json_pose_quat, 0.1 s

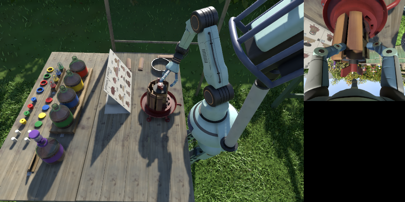R 240 -253 210, 36 51 -78, -52 81 28, 108, tips 0 -32 147, 34 24 148, -98 57 127. Base. Camera 337 651 1165, 0 -61 -79, -100 -3 3
{"arm": {"position": [0.240, -0.253, 0.210], "rotation": [0.249, -0.226, 0.917, 0.215], "gripper": 0.108, "thumb": [0.000, -0.032, 0.147], "index": [0.034, 0.024, 0.148], "middle": [-0.098, 0.057, 0.127]}, "base": [0.000, 0.000, 0.000]}

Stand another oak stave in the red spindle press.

{"arm": {"index": [0.035, 0.024, 0.148], "middle": [-0.097, 0.057, 0.127]}}
